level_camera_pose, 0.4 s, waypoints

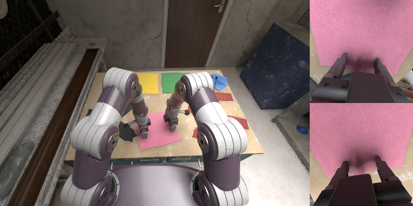R 98 764 419, 0 100 0, -26 0 96, 74. L -72 764 376, 0 100 0, 27 0 -96, 75. Base. Head 0 52. Camera 1599, 0 79 62, 100 0 0
R525691355500600500474500596074 L482691344500600500527500404075 B500500500 E500500

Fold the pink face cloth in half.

R525692355500600500474500596074 L482692344500600500527500404074
